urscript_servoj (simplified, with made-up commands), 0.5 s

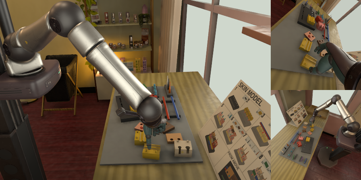R joints 37 70 12 68 28 58 -127, 561 -169 79, 0 1 -100, 23 97 1, 63, tips 15 8 124, 24 86 126, 6 86 125, -10 40 66, -21 39 59. Torso joints 858. Base. Camera 516 -834 615, -1 90 -43, 100 -1 -4
servoj([0.6509, 1.2259, 0.2164, 1.1904, 0.4895, 1.0155, -2.2134])
rq_move(87)
set_thumb([0.015, 0.008, 0.124])
set_index([0.024, 0.086, 0.126])
set_middle([0.006, 0.086, 0.125])
set_ring([-0.010, 0.040, 0.066])
set_little([-0.021, 0.039, 0.059])
set_torso([0.858])
set_base([0.000, 0.000, 0.0000])

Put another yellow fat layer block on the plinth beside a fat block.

servoj([0.6520, 1.2676, 0.2131, 1.1449, 0.4739, 1.0320, -2.2271])
set_middle([0.007, 0.086, 0.126])
